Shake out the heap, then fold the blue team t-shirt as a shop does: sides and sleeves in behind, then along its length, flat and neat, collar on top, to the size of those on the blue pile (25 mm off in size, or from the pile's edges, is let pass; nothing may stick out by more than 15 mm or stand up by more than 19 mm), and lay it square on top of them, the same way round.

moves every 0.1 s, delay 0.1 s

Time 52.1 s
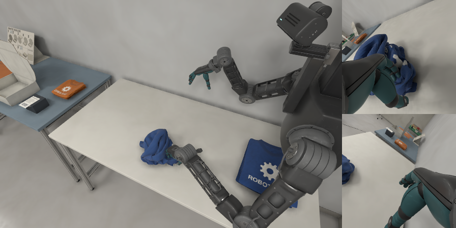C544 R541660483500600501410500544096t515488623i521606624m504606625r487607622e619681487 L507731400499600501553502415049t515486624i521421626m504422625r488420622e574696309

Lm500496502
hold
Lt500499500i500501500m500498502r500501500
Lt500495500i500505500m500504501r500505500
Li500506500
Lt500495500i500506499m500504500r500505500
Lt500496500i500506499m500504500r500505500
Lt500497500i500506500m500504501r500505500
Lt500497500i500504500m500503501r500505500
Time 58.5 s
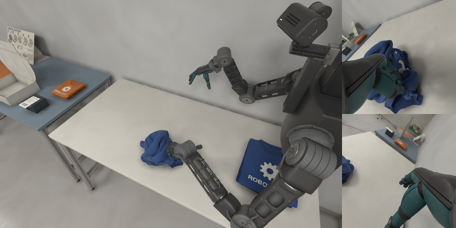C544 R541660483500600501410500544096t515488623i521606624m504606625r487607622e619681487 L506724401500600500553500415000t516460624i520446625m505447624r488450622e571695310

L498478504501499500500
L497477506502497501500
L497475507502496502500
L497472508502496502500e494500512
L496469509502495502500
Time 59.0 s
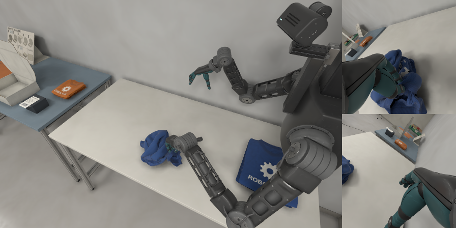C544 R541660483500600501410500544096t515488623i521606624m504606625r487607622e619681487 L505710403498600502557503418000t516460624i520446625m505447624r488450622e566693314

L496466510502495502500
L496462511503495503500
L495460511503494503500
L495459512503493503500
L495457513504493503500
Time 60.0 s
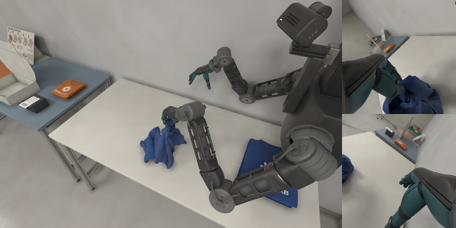C544 R541660483500600501410500544096t515488623i521606624m504606625r487607622e619681487 L499668416486598511572518433000t516460624i520445625m505447624r488450622e550684334

L496464510503494503500
L496467510503495502500
L496470509503495502500
L497475507502496502500
L498479506502497502500
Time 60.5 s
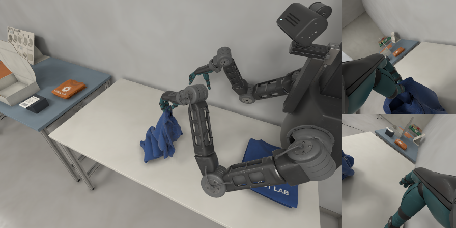C544 R541660483500600501410500544096t515488623i521606624m504606625r487607622e619681487 L496650422481597515577524442000t516460624i520445625m505447624r488451622e544675344

L499488504
hold
L500499500
hold
hold
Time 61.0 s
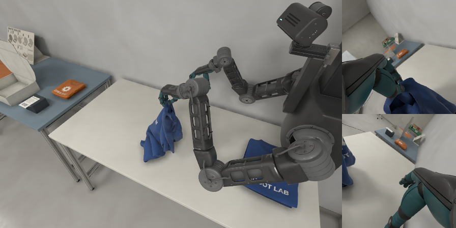C544 R541660483500600501410500544096t515488623i521606624m504606625r487607622e619681487 L496645423479597515578526443000t516460624i520445625m505447624r488451622e543674345

hold
hold
hold
hold
hold
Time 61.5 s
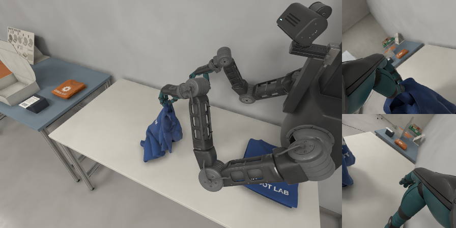C544 R541660483500600501410500544096t515488623i521606624m504606625r487607622e619681487 L496645423479597515578526443000t516460624i520445625m505447624r488451622e543674345

hold
hold
hold
hold
L500500500
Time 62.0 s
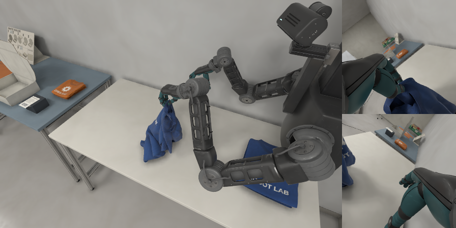C544 R541660483500600501410500544096t515488623i521606624m504606625r487607622e619681487 L496645423479597515578526443000t516460624i520445625m505447624r488451622e543674345

hold
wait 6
R500499500 L500499500
R500496500e500496500 L500496500e501497502
R500492500e500492500 L500492500e501493502
R500488500e501488500 L500488500e501488500
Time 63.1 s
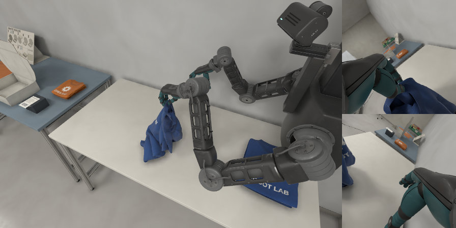C544 R541659483500600501410500544096t515488623i521606624m504606625r487607622e619680487 L496644423479597515578526443000t516460624i520445625m505447624r488451622e543673346

R500485500e501485500 L499485500e500484500
R500482500e500481500 L499481500e500481500
R500478500e499479500 L500478500e499478501
R500474500e497476500 L500474500e498476502
R499474500e497476500 L500473500e498476502
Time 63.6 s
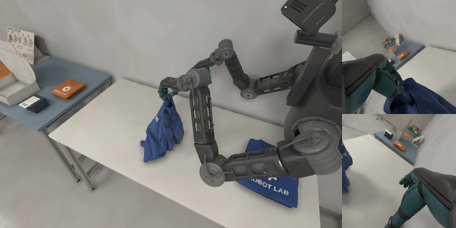C544 R541648483500600501410500544096t515488623i521606624m504606625r487607622e618669487 L496633423479597515578526443000t516460624i520445625m505447624r488451622e543662346

R499478500e499478500 L500477500e499477501
R500480500e501480500 L500480500e500479500
R501480500e501480500 L500480500e500480500
R500479500e500479500 L500479500e500479500
R500479500e500479500 L500478500e500479500
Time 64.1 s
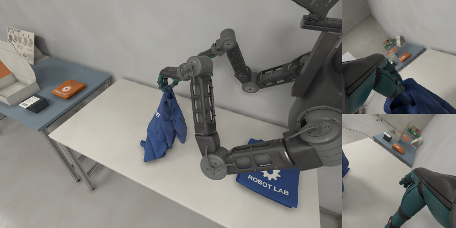C544 R541637483500600501410500544096t515488623i521606624m504606625r487607622e618660487 L496622423479597515578526443000t516460624i520445625m505447624r488451622e542653346

R500480500e501479500 L500479500e500479500
R500479500e500479500 L500479500e500479500
R500479500e500479500 L500479500e500479500
R500478500e499479500 L500478500e500478501
R500479500e500479500 L500478500e500479500
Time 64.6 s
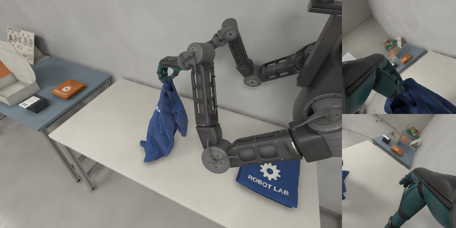C544 R541625483500600501410500544096t515488623i521606624m504606625r487607622e618646487 L496610423479597515578526443000t516460624i520445625m505447624r488451622e542639346

R500480500e501479500 L500480500e500479500
R500479500e500479500 L500479499e500479500
R500479500e500479500 L500479500e500479500
R499479500e500479500 L500479500e500479500
R500479500e500479500 L500478500e500478500
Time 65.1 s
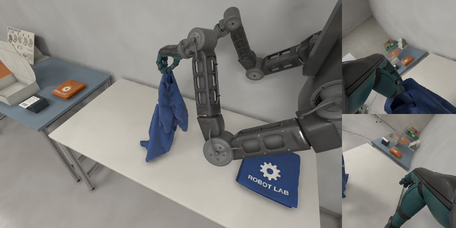C544 R541614483500600501410500544096t515488623i521606624m504606625r487607622e618637487 L496600423479597515578526443000t516460623i520445625m505447624r488451622e542630346

R500480500e501479500 L500479500e500479500
R500479500e500479500 L500478500e500478500
R500479500e500479500 L500479500e500479501
R500479500e500480500 L500479500e500479500
R500480500e500480500 L500480500e500480500
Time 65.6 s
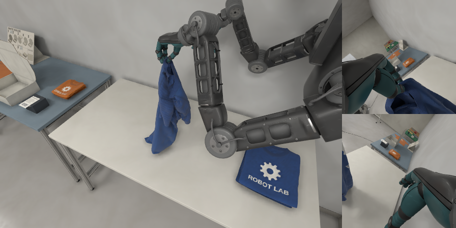C544 R541602483500600501410500544096t515488623i521606624m504606625r487607622e618624487 L496588423479597515578526443000t516460624i520445625m505447624r488451622e542617346

R500480500e500480500 L500480500e500480500
R500479500e500479500 L500479500e500479501
R500479500e500479500 L500478500e500478501
R500480500e500479500 L500479500e500479500
R500480500e500480500 L500479500e500479500
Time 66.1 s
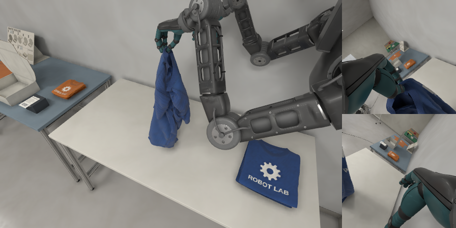C544 R541591483500600501410500544096t515488623i521606624m504606625r487607622e618613487 L496577423479597515578526443000t516460624i520445625m505447624r488451622e542606346

R500480500e500480500 L500480500e500479500
R499480500e500480500 L500480500e500480500
R500482500e502481500 L500482500e501481499
R500486501e504483499 L500485500e502483498
R500490500e503488499 L500489500e502487498
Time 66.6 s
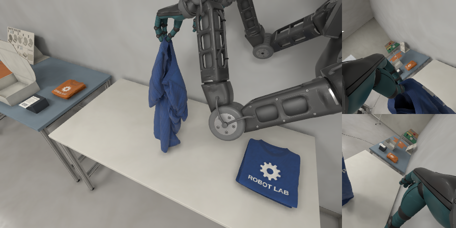C544 R541582483500600501410500544096t515488623i521606624m504606625r487607622e619603487 L496567423479597515578526443000t516460624i520445625m505447624r488451622e543596346

R500494500e501493500 L500494500
hold
hold
hold
L500498500
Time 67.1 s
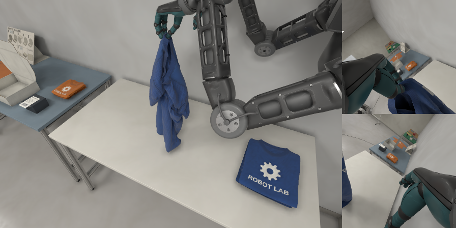C544 R541580483500600501410500544096t515488623i521606624m504606625r487607622e619601487 L496566423479597515578526443000t516460624i520445625m505447624r488451622e543594345

hold
hold
hold
hold
hold
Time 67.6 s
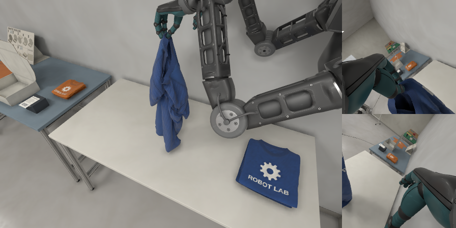C544 R541580483500600501410500544096t515488623i521606624m504606625r487607622e619601487 L496566423479597515578526443000t516460624i520445625m505447624r488451622e543594346

hold
hold
hold
hold
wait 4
L500491501502499503500
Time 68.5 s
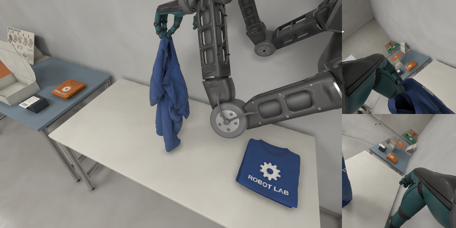C544 R541580483500600501410500544096t515488623i521606624m504606625r487607622e619601487 L496566423479597515578526443000t516460624i520445625m505447624r488451622e543594346

L500482503504498506500
L500474505506498509500
L499471506507497510500
L499467506508497511500
L500466507508497512500
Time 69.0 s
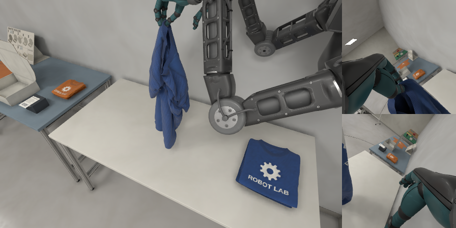C544 R541580483500600501410500544096t515488623i521606624m504606625r487607622e619601487 L495552426463590524575544450000t516460623i520446625m505447624r488451622e542591348

L500467506508497512500
L500469506508498511500
L499473506507498510500
L497472506505498508500
L485445510503499504500
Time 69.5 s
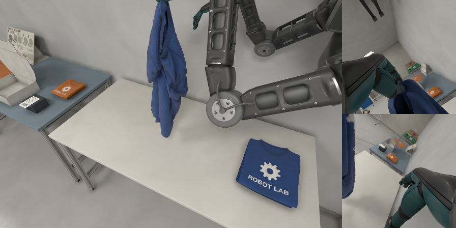C544 R541580483500600501410500544096t515488623i521606624m504606625r487607622e619601487 L493536429446578532567563460000t516460623i520445625m505447624r488451622e540587351

L472411514
L476419512
L490462505
L507521497
L521571489e512563470
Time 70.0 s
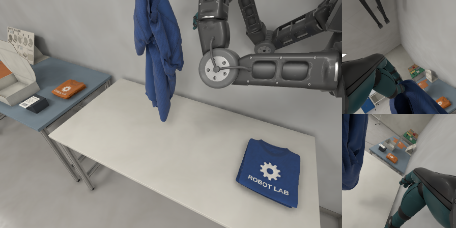C544 R541580483500600501410500544096t515488623i521606624m504606625r487607622e619601487 L486512433445577533566564461000t516460623i520446625m505447624r488451622e534568361

L531602484
L535610482m500508496
L534603483500500500500
L513537494
L485452508e476466526
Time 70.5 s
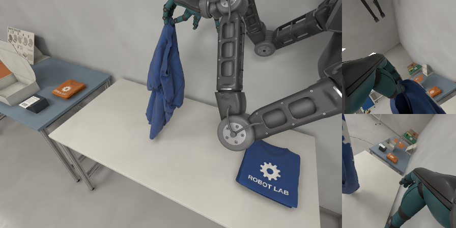C544 R542581482501600500410500544096t515488623i521606624m504606625r487607622e619601487 L501558426445577533566564461000t516460623i520445625m504447624r488451622e550603339

L466398517e455427551
L465391517
L472406514
L495478503
L520561490
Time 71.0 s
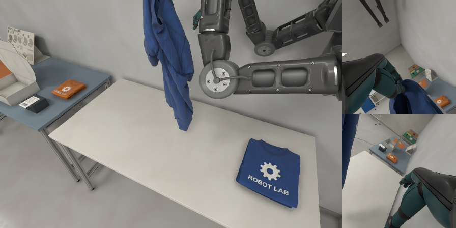C544 R540580483500600501410500544096t515488623i521606624m504606625r487607622e619601487 L487515432445577533566564461000t516460623i520445625m504447624r488451622e535571359

L533608484
L535610483e542582442
L527583487
L502504499
L477428512
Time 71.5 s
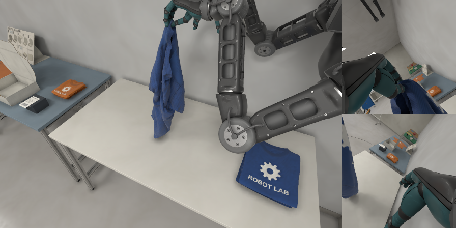C544 R542581482501600500410500544096t515488623i521606624m504606625r487607622e619601487 L499555426445577533566564461000t516460623i520445625m504447624r488451622e548601341

L465391517
L466391517
L480431510
L506514497e502512491
L526586487
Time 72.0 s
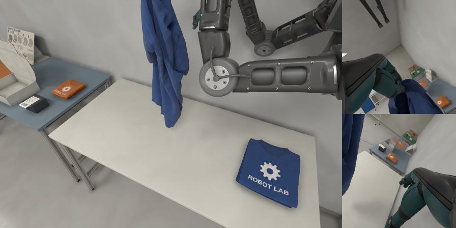C544 R541580483500600501410500544096t515488623i521606624m504606625r487607622e619601487 L488519432445577533566564461000t516460623i520445625m504447624r488451622e535574358

L534611483
L535610483
L527583487e540553451
L514540493
hold
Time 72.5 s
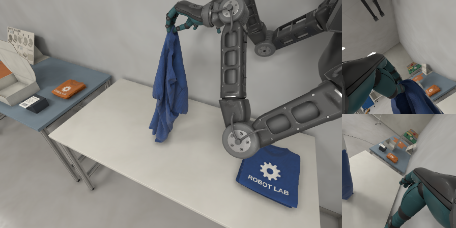C544 R541580483500600501410500544096t515488623i521606624m504606625r487607622e619601487 L503563425445576533566565461000t516460623i520445625m504447624r488451622e553606335

L500500500
hold
hold
hold
hold
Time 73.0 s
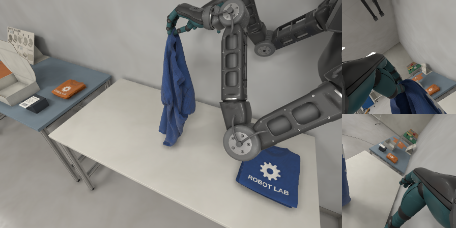C544 R541580483500600501410500544096t515488623i521606624m504606625r487607622e619601487 L503563425445577533566564461000t516460623i520445625m504447624r488451622e553606335

hold
hold
hold
hold
hold
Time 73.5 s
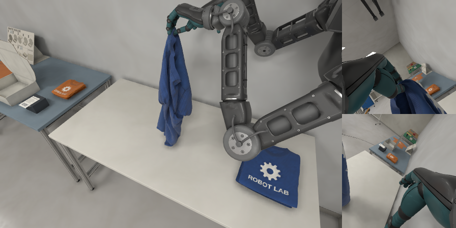C544 R541580483500600501410500544096t515488623i521606624m504606625r487607622e619601487 L503563425445577533566564461000t516460623i520445625m504447624r488451622e553606335

hold
hold
hold
hold
hold
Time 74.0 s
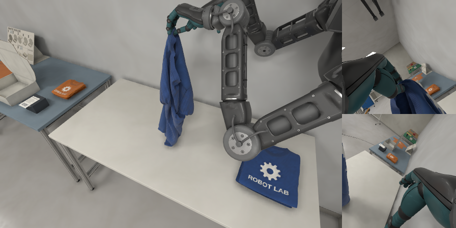C544 R541580483500600501410500544096t515488623i521606624m504606625r487607622e619601487 L503563425445577533566564461000t516460623i520445625m504447624r488451622e553606335

hold
hold
hold
hold
hold
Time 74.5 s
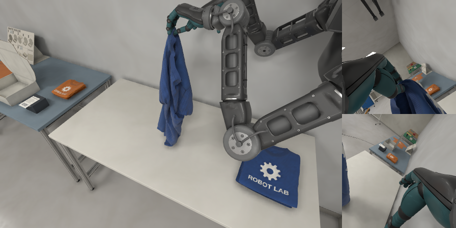C544 R541580483500600501410500544096t515488623i521606624m504606625r487607622e619601487 L503563425445577533566564461000t516460623i520445625m504447624r488451622e553606335

hold
hold
hold
hold
hold
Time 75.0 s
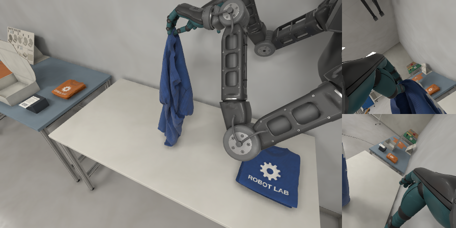C544 R541580483500600501410500544096t515488623i521606624m504606625r487607622e619601487 L503563425445577533566564461000t516460623i520445625m504447624r488451622e553606335

hold
hold
hold
hold
hold
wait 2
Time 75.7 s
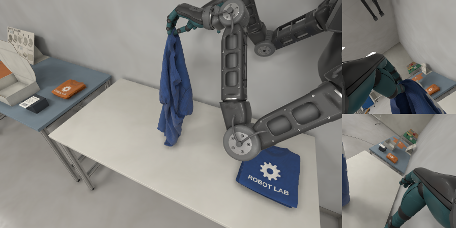C544 R541580483500600501410500544096t515488623i521606624m504606625r487607622e619601487 L503563425445577533566564461000t516460623i520445625m504447624r488451622e553606335

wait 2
R500501500 L500500500
R500504500e500504500 L500503500e500504501
R500508500e500508500 L500508500e500508501
R500512500e499512500 L500512500e500512501
R500515500e499516500 L500515500e499516500
R500520500e499520500 L500519500e499520500
